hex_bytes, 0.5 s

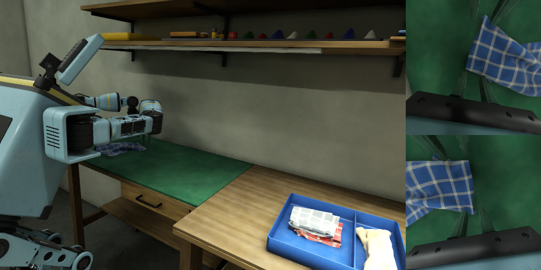R -313 456 1468, -8 99 10, 75 -1 66, 26. L -399 454 1556, 9 99 -10, -75 0 -66, 28. Base. Camera 513, 1 27 96, 100 -5 0

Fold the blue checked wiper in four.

7D37E97718587AD47FB8B858A5D7668647BB427BDE800800800
